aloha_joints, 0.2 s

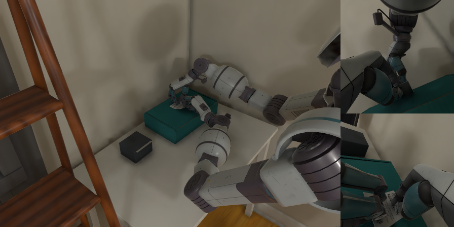R joints 62 22 -15 71 53 -74 -38, 888 -248 110, 7 6 -100, 72 69 9, 0, tips 16 52 151, 29 60 153, 6 63 154. L joints 62 3 -73 77 -59 -62 102, 813 -247 121, 85 -15 -50, -51 -4 -86, 0, tips 22 -51 152, 29 -67 153, 6 -68 152. Torso joints 496. Base. Camera 7 776 999, 55 -60 -58, -74 -67 -1
[1.078, 0.047, -1.282, 1.340, -1.025, -1.084, 1.774, 0.00, 0.022, -0.051, 0.152, 0.029, -0.067, 0.153, 0.006, -0.068, 0.152, 1.088, 0.391, -0.261, 1.238, 0.931, -1.286, -0.656, 0.00, 0.016, 0.052, 0.151, 0.029, 0.060, 0.153, 0.006, 0.063, 0.154, 0.496, 0.000, 0.000, 0.000]

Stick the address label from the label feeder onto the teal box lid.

[1.078, 0.047, -1.280, 1.342, -1.023, -1.084, 1.772, 0.00, 0.023, -0.056, 0.150, 0.029, -0.063, 0.151, 0.006, -0.065, 0.150, 1.089, 0.390, -0.262, 1.234, 0.931, -1.284, -0.658, 0.00, 0.021, 0.070, 0.144, 0.029, 0.048, 0.148, 0.006, 0.057, 0.150, 0.496, 0.000, 0.000, 0.000]
